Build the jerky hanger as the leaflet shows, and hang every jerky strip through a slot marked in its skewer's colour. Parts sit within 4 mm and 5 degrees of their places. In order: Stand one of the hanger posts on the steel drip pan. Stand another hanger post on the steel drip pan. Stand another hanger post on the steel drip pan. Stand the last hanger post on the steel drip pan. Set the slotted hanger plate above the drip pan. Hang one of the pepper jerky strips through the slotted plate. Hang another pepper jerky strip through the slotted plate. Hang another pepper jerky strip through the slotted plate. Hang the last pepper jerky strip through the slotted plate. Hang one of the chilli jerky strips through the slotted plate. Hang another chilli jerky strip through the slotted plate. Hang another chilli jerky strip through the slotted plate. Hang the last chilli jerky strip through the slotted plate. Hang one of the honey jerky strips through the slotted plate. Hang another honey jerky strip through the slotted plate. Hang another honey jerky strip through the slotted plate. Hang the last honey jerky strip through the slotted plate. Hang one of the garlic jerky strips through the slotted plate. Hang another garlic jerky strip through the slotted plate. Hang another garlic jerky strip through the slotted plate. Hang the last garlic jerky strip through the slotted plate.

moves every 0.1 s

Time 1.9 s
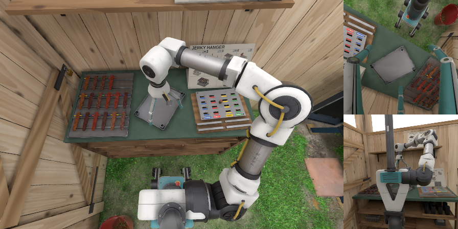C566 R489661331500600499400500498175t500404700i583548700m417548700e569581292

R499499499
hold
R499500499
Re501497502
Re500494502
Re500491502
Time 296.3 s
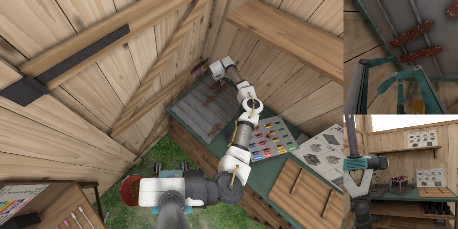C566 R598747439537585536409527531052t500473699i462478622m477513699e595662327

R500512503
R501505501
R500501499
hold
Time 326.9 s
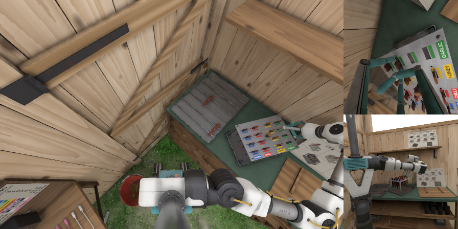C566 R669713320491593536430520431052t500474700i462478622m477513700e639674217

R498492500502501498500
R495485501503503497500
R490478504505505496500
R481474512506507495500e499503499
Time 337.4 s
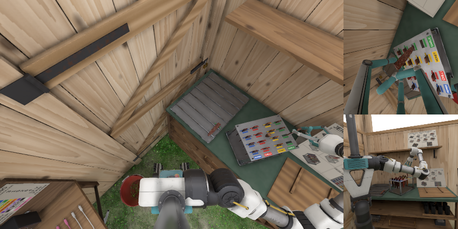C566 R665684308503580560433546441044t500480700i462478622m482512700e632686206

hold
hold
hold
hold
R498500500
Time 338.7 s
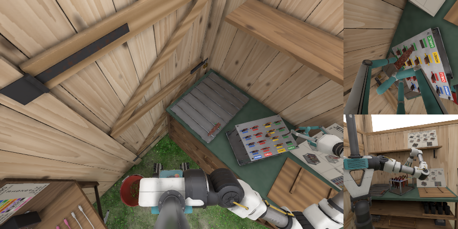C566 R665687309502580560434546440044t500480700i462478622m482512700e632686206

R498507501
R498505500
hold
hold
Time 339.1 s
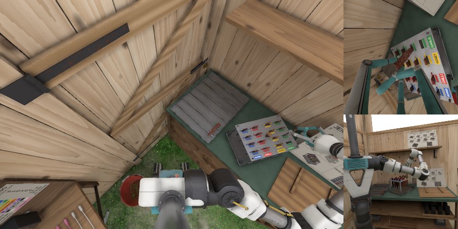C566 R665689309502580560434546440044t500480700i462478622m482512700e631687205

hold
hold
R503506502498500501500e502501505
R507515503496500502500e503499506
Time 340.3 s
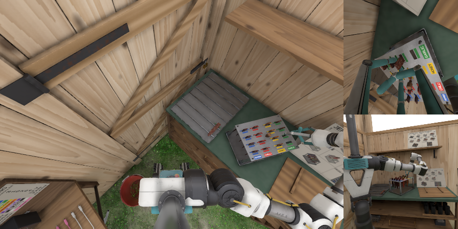C566 R672709311489592536428517433044t500480700i462478622m482512700e638678214

R500514499
hold
R499501499
hold
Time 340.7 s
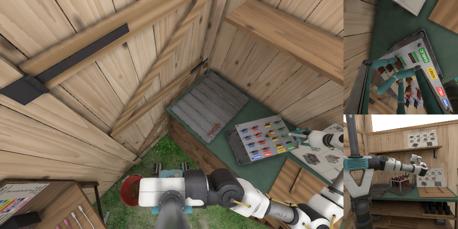C566 R672713311489593536428517433044t500480700i462478622m482512700e637679213

hold
hold
hold
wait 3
Rt500499500m498501500
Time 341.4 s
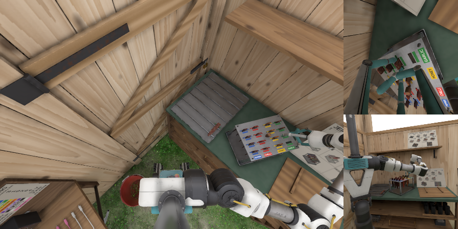C566 R672713310489593536428517433044t500480700i462478622m482512700e637679213

hold
hold
Rt500499500m498501500
R499499499t500498500
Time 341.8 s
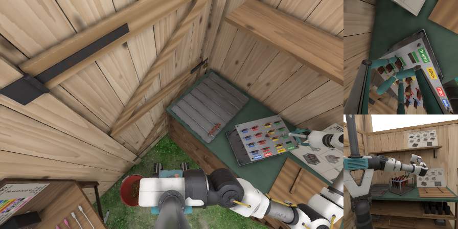C566 R672713310489593536428517433047t500478700i462478622m480513700e637679213

hold
Rm499500499
Rt500498499m498500499
hold
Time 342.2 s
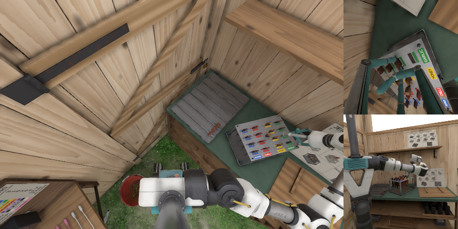C566 R672713310489593536428517433050t500476700i462478622m478513700e637679213

Rt500498500m499500500
Rt500498500
hold
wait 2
R498496500
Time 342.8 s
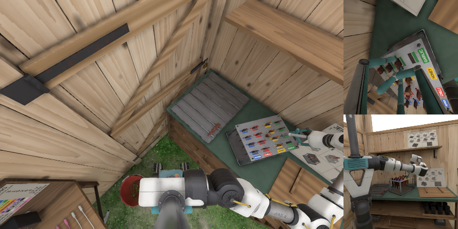C566 R672713310489593536428517433052t500473699i462478622m477514700e637679213

R497492500501501499500
R494485501503503497500
R489479502504505495500
R480474506505507494500e497505496
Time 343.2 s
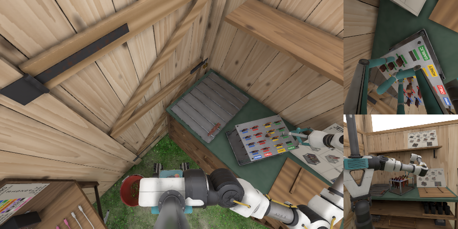C566 R671709311492592539426521436052t500473699i462478622m477514700e636680211

R470472511504510495500e498504498
R458476518503513497500e500502502
R450482522501515498500e503497506
R443489526499515500500e507492513
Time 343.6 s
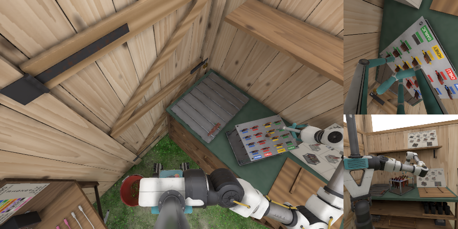C566 R660702316503591542420527447052t500473699i462478622m477513700e636680211

R440493528498516502500e510488518
R438496529498516503500e512484525
R438497529498517504500e513481530
R438497529497517504500e515476535
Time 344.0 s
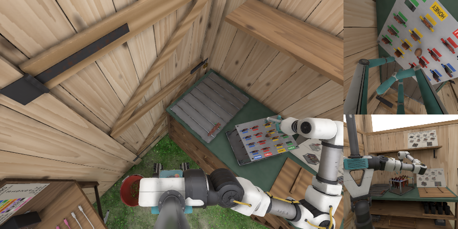C566 R641700325509592539411524463052t500473699i462478622m477513700e640675219

R438497529497516504500e515472540
R438497528497516503500e513468547
R438498528497516503500e511465551
R438498527498517503500e507463555
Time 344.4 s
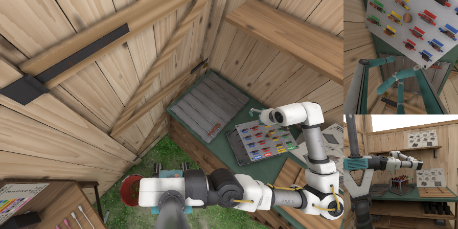C566 R621700334513593533404520480052t500473699i462478622m477513700e645664235

R438500527498517504500
R438502526498516504500
R438503526497516503500
R438505525497516503500
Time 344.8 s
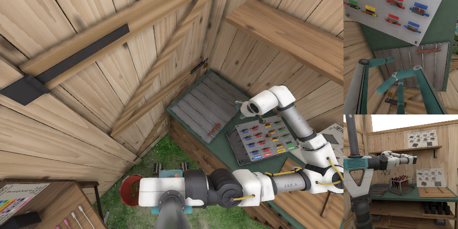C566 R601701343516595528401517498052t500473699i462478622m477513700e645650257

R439508524498516503500
R443513523498515503500
R448518521498514503500e478480554
R459524520498513503500e479486545
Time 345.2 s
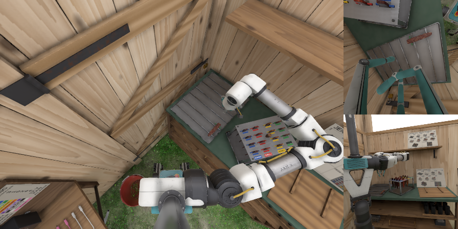C566 R582705350518596521402515515052t500473699i462478622m477513700e638639280

R470529518499512503500
R482529513499509503500
R491526509500507502500
R497519505500504501500
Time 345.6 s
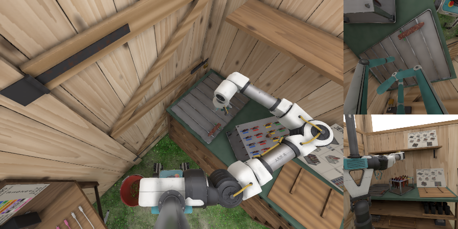C566 R575715355518597517404513527052t500473699i462478622m477514700e633638290

R499512502
hold
hold
R499499499
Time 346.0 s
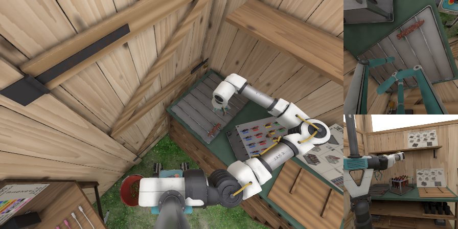C566 R574718356518597517405512528052t500473699i462478622m477513700e632639291

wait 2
R499499499
R499500499e501498498
Re501494498
Re501490499
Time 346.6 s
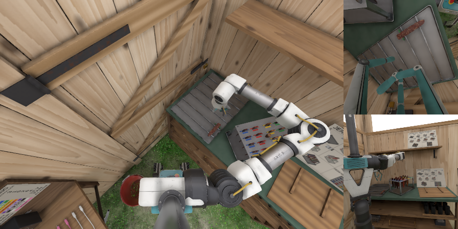C566 R574720357518597517405512528052t500473699i462478622m477514700e632639291

Re501487499
Re501485500
Re500485500
R499498499e501487499
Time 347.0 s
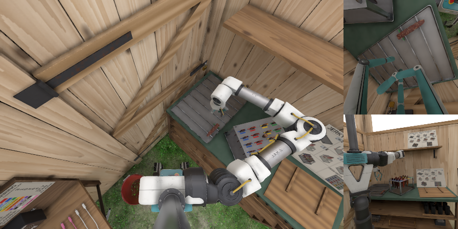C566 R574727359518597517405512528052t500473699i462478622m477513700e632642294

Re501490499
hold
hold
hold
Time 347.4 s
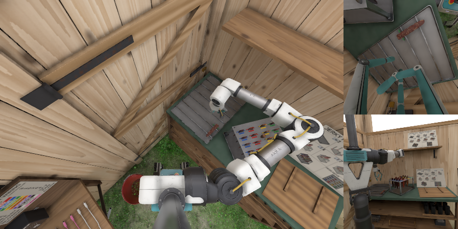C566 R574731359518597517405512528052t500473699i462478622m477514700e631642295

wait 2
R499500497
R500502495
R503508489
R506514484500501500500
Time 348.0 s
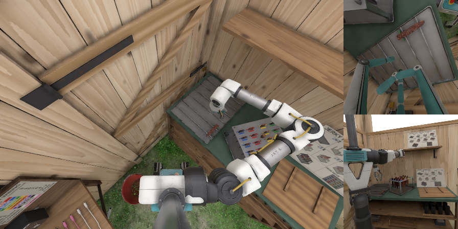C566 R575732358518597517405512528052t500473699i462478622m477514700e632643294

R509523477
R511530473e513513479
R513537471e513514477
R513541473e511515480
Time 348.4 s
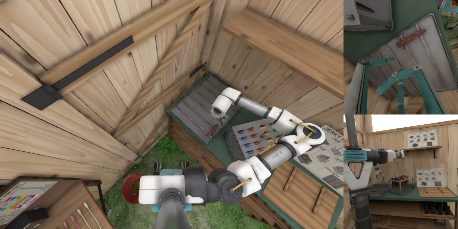C566 R579742350518597517405512529052t500473699i462478622m477514700e636648289

R513543479e508514484
R511541487e506515490
R509535493e503512495
R506528497
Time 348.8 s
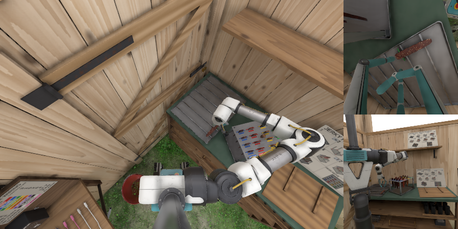C566 R582755345518597517405512529052t500473699i462478622m477513700e637652286

R504518499
R502511500
R500505500
hold
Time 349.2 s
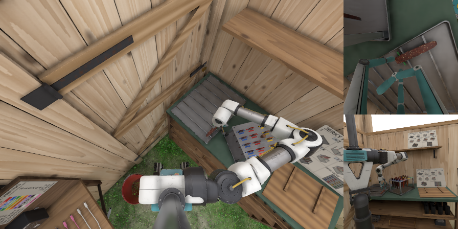C566 R584761345518597517405512529052t500473699i462478622m477513700e637653286

hold
hold
R500506498501499499500
R501512497
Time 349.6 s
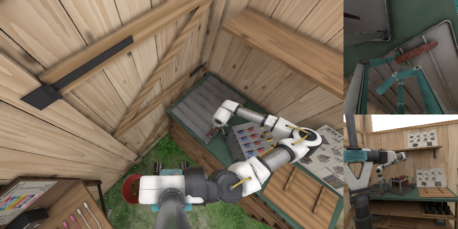C566 R584763345518597518405513529052t500473699i462478622m477513700e637653286

R501517497
R500515498500499500500
R500511499e502507497
Re502509495
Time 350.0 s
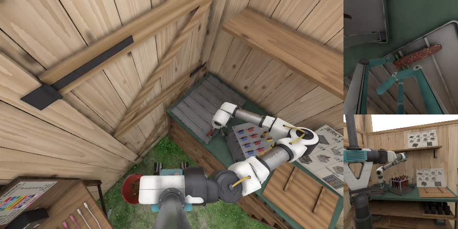C566 R585768345518597518405513528052t500473699i462478622m477513700e636656287

R499502499
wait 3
Rt500501501m501499501
hold
Rm502499500
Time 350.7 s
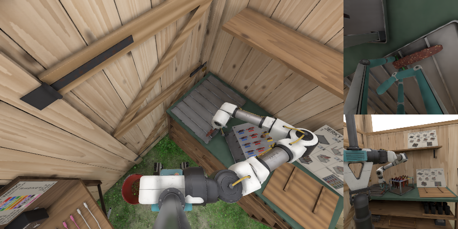C566 R585768345518597518405513528051t500474700i462478622m478513700e637657287

Rt500502500m503498499
Rt500503500
Rm502499500
Rt500503500m502499500
hold
Rt500503499m502499500
Rt500504499
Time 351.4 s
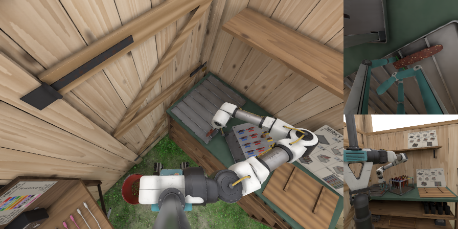C566 R585768345518597518405513528046t500478700i462478622m481511700e637657287

hold
Rm502497500
hold
Rt500502500m502496499
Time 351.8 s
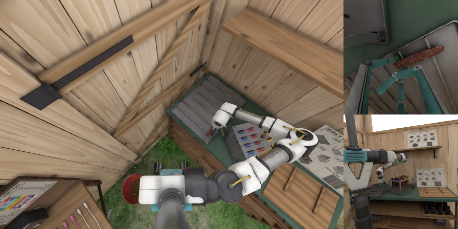C566 R585768345518597518405513528045t500480700i462478622m481512700e637657287

R499497499
R498494498
R497487497
R494478494
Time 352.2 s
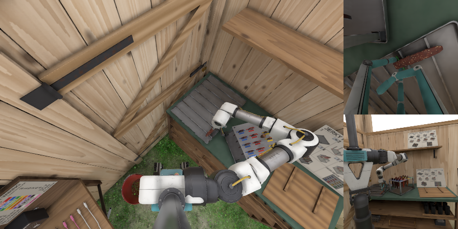C566 R585767344518597518405513528045t500479700i462478622m481511700e637656286

R491466492501499500500
R487455488501498499500
R484447484501496499500
R481441481500495498500e505485486
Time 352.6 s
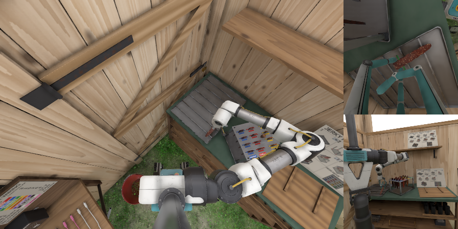C566 R582756342518597519404513526045t500479700i462478622m481511700e639654282

R482438479500493498500e505484485
R484436477501492497500e505485485
R489436477501490497500e507486478
R497434479501489497500
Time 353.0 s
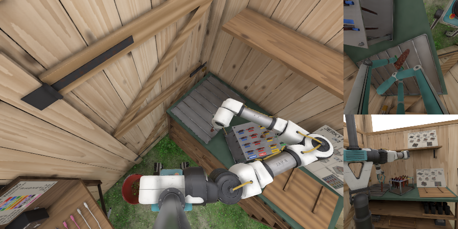C566 R576733334518596522403515517045t500480700i462478622m481511700e640649278

R505434482501488497500
R512434485501487496500
R518435487501487496500
R523437487502486495500
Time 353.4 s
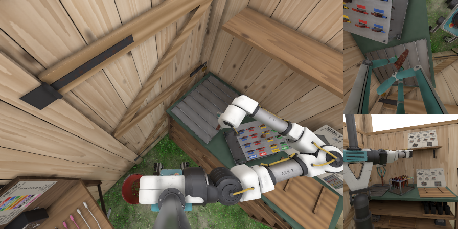C566 R580710330518595527402518503045t500480700i462478622m481511700e643646268

R530442486502485495500
R537448484502485495500
R545458482502485495500
R552468480502485495500
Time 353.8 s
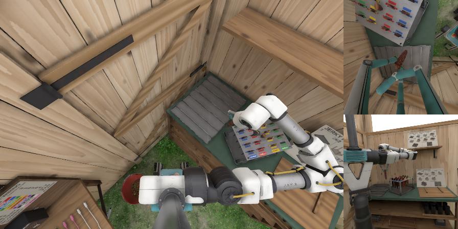C566 R592692326517593532404523486045t500480700i462478622m481511700e646652252

R558479478502484495500
R561488476502485495500
R563494475502485495500e485535423
R564497475502486495500e480521422
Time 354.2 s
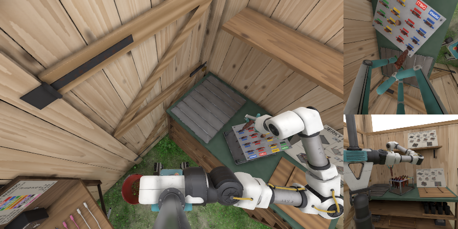C566 R609687320515592537408527472045t500480700i462478622m481511700e644666230

R565499475502486495500e476508422
R566499475502486495500
R566499476502485495500
R566499476503485495500e479516462
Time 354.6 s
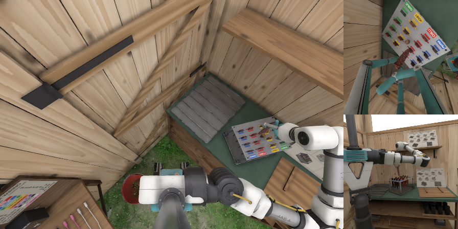C566 R633688312512590542416532456045t500480700i462478622m481511700e637670208

R565500477503486495500e482517471
R564502477503486495500e486516481
R560505479502487495500e490511487
R553510481501488496500e492508489
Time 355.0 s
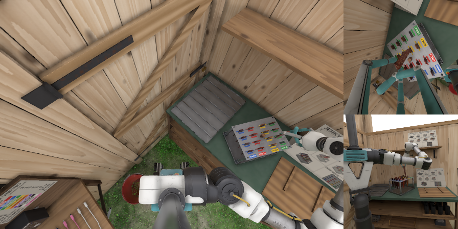C565 R655688305508588546426537443045t500480700i462478622m481511700e631675200

R542515485501491497500e493507491
R529517489501494497500e494508494
R517516494
R507512497500498498500
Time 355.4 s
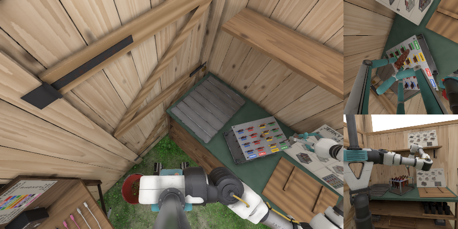C565 R667694301506587548432539438045t500480700i462478622m481511700e629677197

R502507500
hold
R499501501
hold
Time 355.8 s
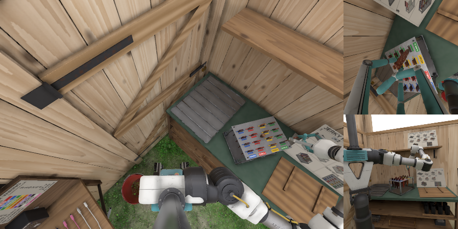C566 R668696301507587548433540437045t500480700i462478622m481511700e628678197

hold
hold
hold
hold
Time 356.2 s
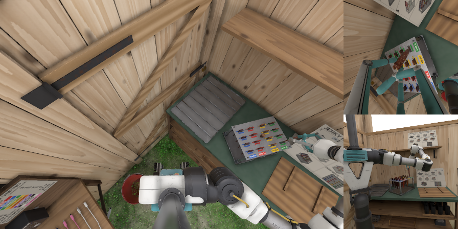C566 R668696301507587548433540437045t500480700i462478622m481511700e628678197

hold
R498499501
hold
hold
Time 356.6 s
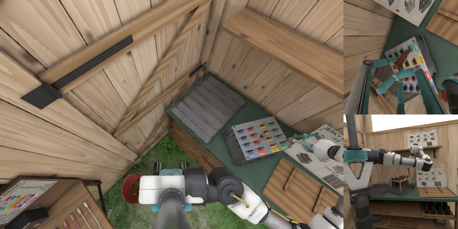C566 R668696301507587548433540437045t500480700i462478622m481511700e628678197

R499499500
R500500500
R500501499
R501502498
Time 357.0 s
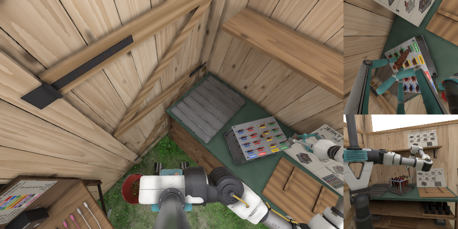C566 R668697301507587548433540437045t500480700i462478622m481511700e628678197

R500503498
R500503499
R499505501
R499506503
